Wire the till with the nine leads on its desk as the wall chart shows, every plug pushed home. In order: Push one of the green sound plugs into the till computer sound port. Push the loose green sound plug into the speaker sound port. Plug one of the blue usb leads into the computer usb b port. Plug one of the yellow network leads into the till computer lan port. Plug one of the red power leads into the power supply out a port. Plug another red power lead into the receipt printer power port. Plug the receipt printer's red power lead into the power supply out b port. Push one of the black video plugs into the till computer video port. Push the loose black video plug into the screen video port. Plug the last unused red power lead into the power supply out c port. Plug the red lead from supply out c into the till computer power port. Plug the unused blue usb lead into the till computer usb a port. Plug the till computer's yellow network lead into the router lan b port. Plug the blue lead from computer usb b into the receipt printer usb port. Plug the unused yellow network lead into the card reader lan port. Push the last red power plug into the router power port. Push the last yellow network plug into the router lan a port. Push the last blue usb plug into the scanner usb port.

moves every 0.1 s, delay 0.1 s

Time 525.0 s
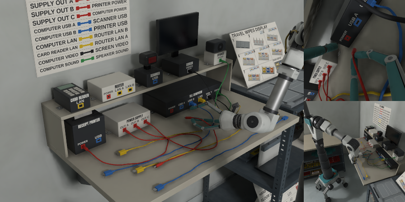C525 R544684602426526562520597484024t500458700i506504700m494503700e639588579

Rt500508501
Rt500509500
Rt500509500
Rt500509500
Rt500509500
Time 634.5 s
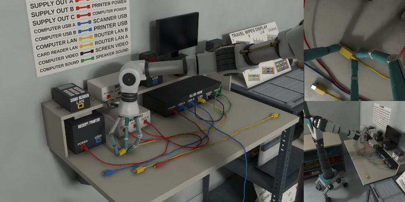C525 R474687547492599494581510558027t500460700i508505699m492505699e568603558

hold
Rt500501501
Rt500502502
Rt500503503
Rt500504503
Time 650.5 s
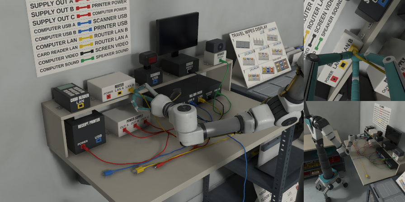C525 R483645581440505580505600498002t500490698i499500696m493507700e614643539

R502498497t500504501i505503502
R503498497t500504501i505504502
R503498497t500504501i502502501
Rt500504502
hold
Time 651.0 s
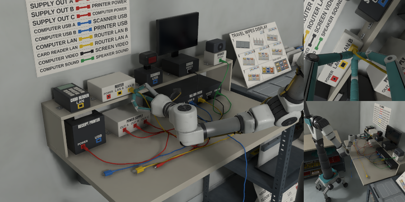C525 R483645581440505580506600497002t500490700i503502698m493504699e615643539

R502499498t500504500i500499500
Rt500504498
Rt500502498
Rt500497498i504501501m498502500
Rt500496498i508504501m495503500
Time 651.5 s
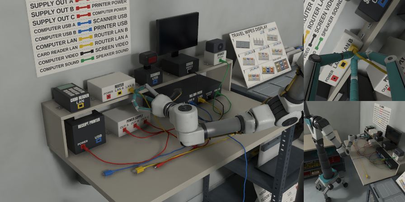C525 R484645580440505580506600497001t500491701i503503698m493503699e615643539

Rt500495499
Rt500491501i509504501
Rt500491502i503501501
R500498498t500494501
Ri498499500
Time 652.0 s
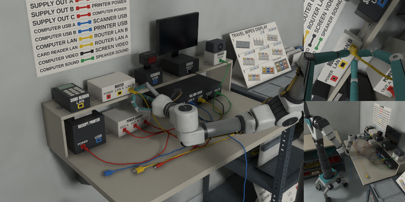C525 R484645581440506580506600497020t500480700i513508700m488506699e615643539

Rt500501499
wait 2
R503498501
R505498502
R505499502
R503499501
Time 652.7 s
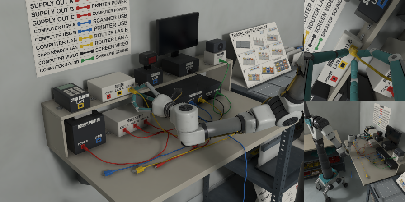C525 R485645581440506580506600497019t500480699i512507700m488506699e616642539

hold
R501498499
hold
Rt500505501i494496500m506497500
hold
Rt500506500i495497500
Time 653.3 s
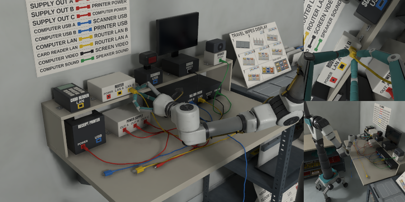C525 R485645581440506580506600497009t500484700i508504700m493504699e616642540

Rt500507499
Ri497499499m503499500
Ri496498499m504498500
Ri494498498m505498500
Rt500502500i493497498m505497499
Rt500503500i492497497m506497498
Rt500504500m505497497
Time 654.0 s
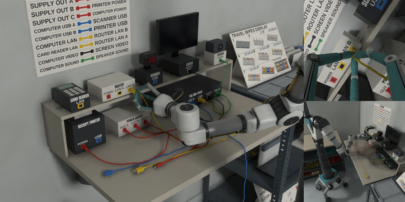C525 R485645581440506580506600497003t500491700i506503700m494503700e616642539

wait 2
R499498499t500500499i499499499m501499499
R497498499t500500498m502499498
R496498500t500500497i498498498m503498498
R496498501t500501498i497498498m504497498
R497498502t500502499i496497498m504497499
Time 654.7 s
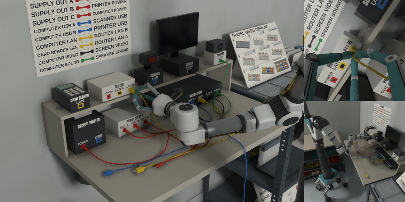C525 R484645581440506580506600497003t500490698i507504699m494504699e615642539

R498498503t500503501i494497499m504497500
R498498504
hold
Rt500501501i498500500m499500501
Rt500502501i497499500
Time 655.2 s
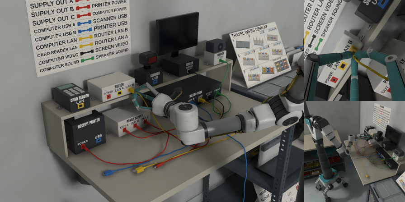C525 R484644581440506580506600497003t500491699i507503700m495503699e615642539

Rt500503501i496499499m499500502
Rt500504499i494498498m498499502
R497499505t500504498i493496497
R497499506t500504497i492495497m498497502
R496498507
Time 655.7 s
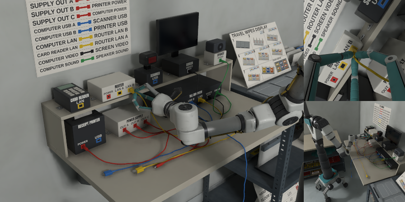C525 R484644581440506580506600497003t500491700i506505700m495504699e615642540

R496498508
R495498510t500501500i500499499m500500501
R496499508i500498499m501500499
Rt500503500
Rt500504499i498497499m499501501
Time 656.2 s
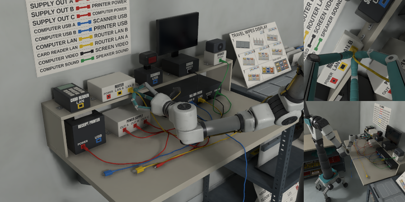C525 R483644582440506580506600497003t500490700i507504699m495503698e614642540

Rt500505499i497497500m499501502
Rt500506499i496496501m499500504
hold
R497499508
R496499509
R495499511t500501498i499498498m499500499
Rt500501497i498498497
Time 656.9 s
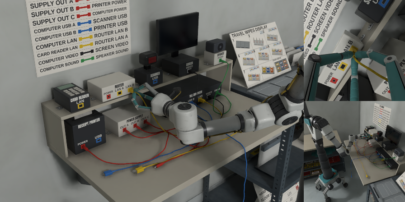C525 R483644582440506580506600497003t500491700i506504700m495503699e615642540

Rt500502496i498497496
Rt500503497i497496497m499500501
Rt500505500i496496500m499500504
Rt500506502i495496502m501499505
R497498508
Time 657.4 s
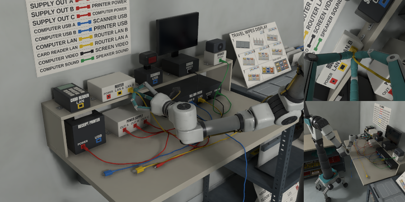C525 R483645583440506580506600497003t500490699i507504698m495503697e614642540

R497499507t500501500i499499501m500500502
R497499505t500502499i498499500m499500501
R498499502t500503498i498499499
R500499500t500505497i497499498m498501501
R500499499t500506496i496498498
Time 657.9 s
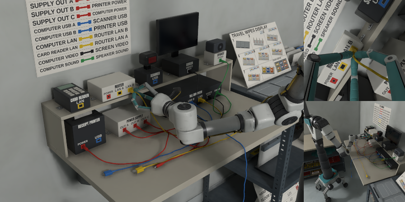C525 R483644582440506580506600497003t500490700i506504700m495503699e615642540

Rt500506497m497501502
hold
hold
Rt500484500i510506500m487507499
Rt500487498i515508499m488506497
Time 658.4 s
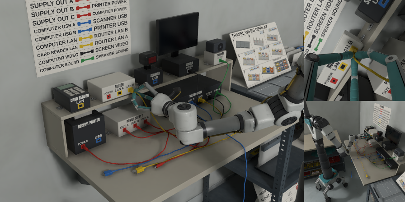C525 R483644582440505580506600497007t500489698i507505699m492505699e614642539

Rt500486498i515508499m489506496
Rt500480500i503501500m498502500
Rt500484503i495497501m502499503
Ri493496501m504498503
Rt500499501
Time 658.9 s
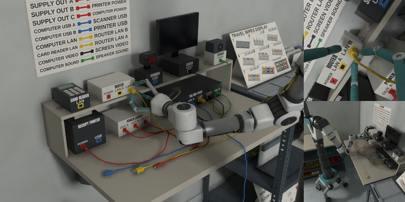C525 R483645583440506580506600497037t500461699i515509699m484509699e614642539

hold
Rm501499500
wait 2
R505490494
R510482488
R518476479
R524476472
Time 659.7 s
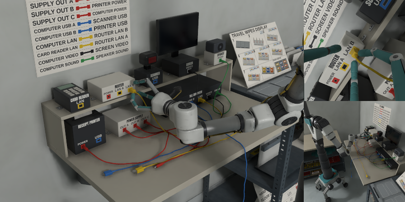C525 R485641580440506580506600497033t500462699i513508699m486508699e616643539

R530480464
R535486459
R538491455
R539495454
R539497454
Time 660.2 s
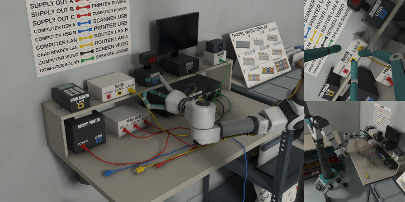C525 R497635566440506580506600497033t500462699i513508699m487508699e624645536

R538498455e524505485
R536499458e522504486
R532499462e520503487
R526499470
R519498477
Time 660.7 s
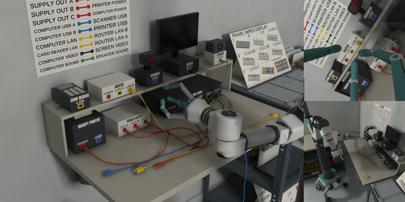C525 R513635547440506580506600497033t500462699i513508699m487508699e634647528

R511499486
hold
hold
hold
hold
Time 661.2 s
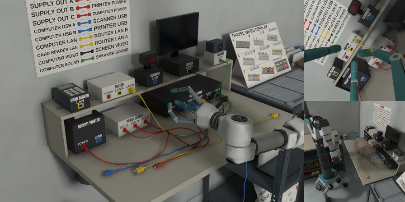C525 R518635541440506580506600497033t500462699i513508699m487508699e637648525

R498498498500499500500
R493498495500497501500
R486497491500494502500
R477496486501491503500
R468495480501488504500
R460495473501484505500
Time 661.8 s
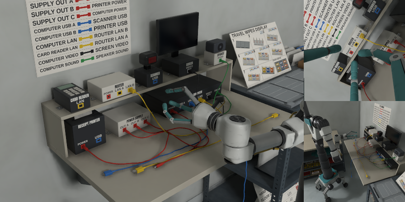C525 R510633537433503574503600498033t500462699i513508699m487508699e634648527

R454495466500480505500
R450495460500476505500
R446495453500473505500e475492520
R445496446500470505500e471490523
R446498439500468504500e469488524
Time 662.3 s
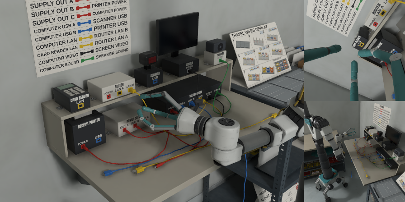C525 R486631517412496547495600498033t500462699i513508699m487508699e623647532

R449501434500466502500e468486524
R453505430500464500500e467483525
R459510428500462497500e465480526
R467515429501461494500e465477527
R475520432501461491500e464474528
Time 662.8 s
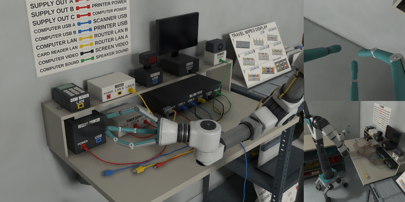C525 R464634484400497496497600496033t500462699i513508699m487508699e607640541

R484526438501461488500e464471528
R492530446502462485500e464468528
R500534456503464482500e464466526
R507535467505466479500
R513534478506469477500
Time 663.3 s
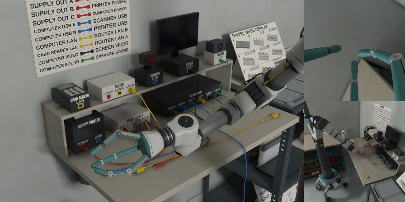C525 R461649458419518445520598502033t500462699i513508699m487508699e591628551

R517530487507471475500e466462519
R520526495509474474500e466462515
R521522503512477473500e465461511
R520518510516481473500e464460508
R517515518519485473500e463460504
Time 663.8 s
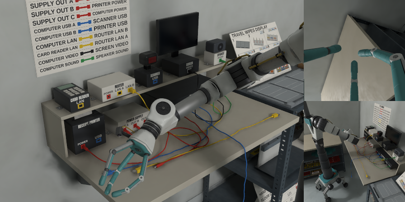C525 R472663455457551426549582528033t500462699i513508699m487508699e576611558

R513513525523490474500e463460500
R509509534526495475500e464460497
R504504541528500478500e466460495
R500500546529505481500e469462494
R496495550530508484500e472463493
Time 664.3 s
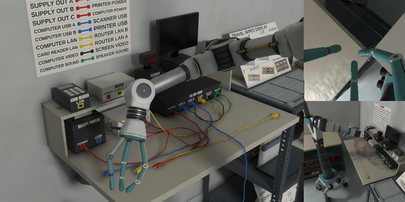C525 R477669469484582445569549553033t500462699i513508699m487508699e564598557

R494490550529510487500e476467492
R493485549526511489500e479469492
R493483544523512492500e483473493
R494483539520511494500e486475494
R495484531517509496500e489481494
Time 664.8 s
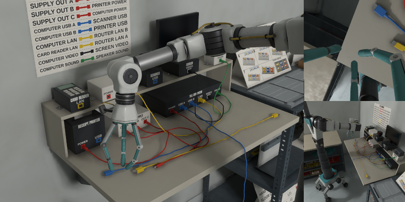C525 R475666494495598482584514553033t500462699i513508699m487508699e554583555

R496486523513507498500e492487495
R498491514509505499500
R499494507
hold
hold
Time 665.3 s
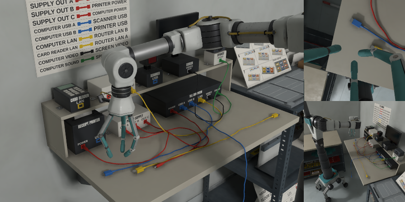C525 R474662503497600498588504546033t500462699i513508699m487508699e551577553

hold
R495509505
R488519513
R482530521
R478535525
R481535523501500500500
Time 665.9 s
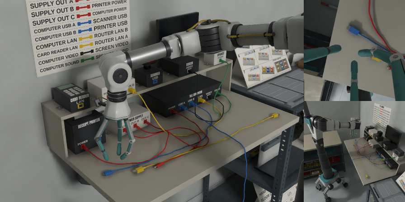C525 R468671510497600498588503547033t500462699i513508699m487508699e549581550

R486532517
R492527509
R497523503
R500514500
R501507499
